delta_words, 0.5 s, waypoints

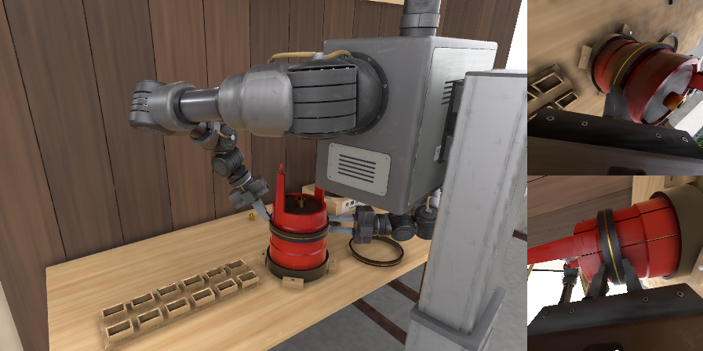R 208 485 887, -100 -1 3, -1 100 0, 27. L 6 462 895, 53 85 -2, 85 -53 -3, 0. Base. Camera 631, 0 35 94, 100 0 0

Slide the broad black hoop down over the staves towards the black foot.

R left 1 down 39 tipright 1 close 26 L left 1 down 39 near 1 open 1 B500500500
